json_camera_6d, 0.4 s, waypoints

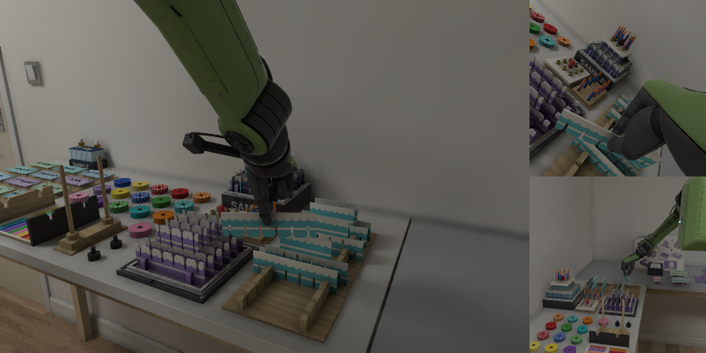R 6 63 596, 4 90 43, 22 -42 88, 0, tips 15 39 124, 17 53 125, 6 44 67, -10 41 59. Base. Camera 367, 0 -96 -29
{"arm": {"position": [0.006, 0.063, 0.596], "rotation": [-0.975, -0.055, 0.215, 0.217, -0.425, 0.879], "gripper": 0.000, "thumb": [0.015, 0.039, 0.124], "index": [0.017, 0.053, 0.125], "middle": [0.006, 0.044, 0.067], "ring": [-0.010, 0.041, 0.059]}, "base": [0.000, 0.000, 0.000]}

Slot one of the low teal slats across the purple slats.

{"arm": {"position": [-0.026, 0.003, 0.637], "rotation": [-0.996, 0.062, -0.065, -0.085, -0.440, 0.894], "gripper": 0.000, "thumb": [0.016, 0.045, 0.123], "index": [0.017, 0.047, 0.124], "middle": [0.006, 0.044, 0.067], "ring": [-0.010, 0.041, 0.059]}, "base": [0.000, 0.000, 0.000]}
